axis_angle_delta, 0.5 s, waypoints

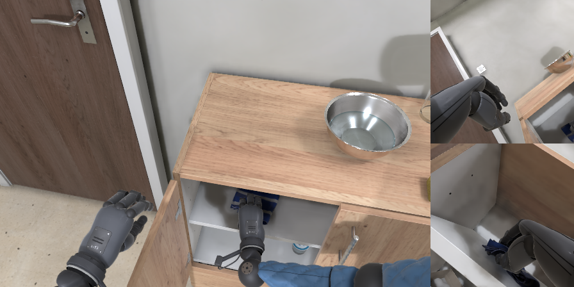R 576 -429 569, 37 -70 -61, 29 -54 79, 5, tips 17 37 123, 24 58 125, 6 59 124, -14 58 121. L 661 -133 889, 12 -76 -64, -11 63 -77, 12, tips 17 -32 124, 25 -61 124, 6 -61 124, -14 -61 121. Camera 339 95 1513, 36 -55 -75, -85 -52 -2

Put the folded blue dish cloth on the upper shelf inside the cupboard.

right position: 0.2 -0.4 0.5; rotation: -0.92 -0.38 0.08 0.9; gripper: 2.9; thumb: 0.0 -1.8 0.1; index: 0.1 1.1 -0.1; middle: 0.0 1.1 0.0; ring: -0.1 1.1 0.0
left position: 0.0 0.0 0.0; gripper: 1.2; thumb: 0.0 0.0 0.0; index: 0.0 0.0 0.0; middle: 0.0 0.0 0.0; ring: 0.0 0.0 0.0
